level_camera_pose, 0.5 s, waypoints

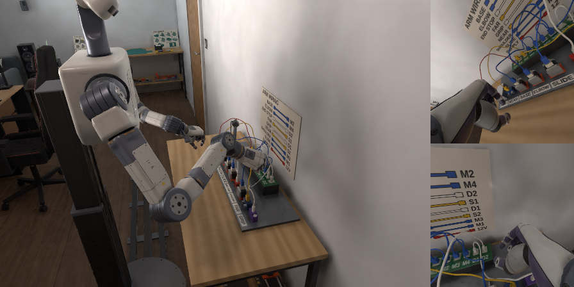R 151 644 991, 20 82 54, 94 0 -34, 9, tips 15 30 124, 15 64 126, 7 44 74, -10 41 66, -21 39 59. L -109 690 1251, 5 95 31, -83 21 -51, 9, tips 15 -29 124, 15 -64 126, 6 -43 74, -10 -40 66, -21 -39 60. Base. Camera 850, -2 48 88, 100 4 0
R538661498520582554594500466009t500500500i500500500m500500500r500500500l500500500 L473673563505595531417521449009t500500500i500500500m500500500r500500500l500500500 B500500500

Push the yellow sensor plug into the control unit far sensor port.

R520642487515586549597496477008 L473671563506595531406516470009t501500500i499501500m500500499
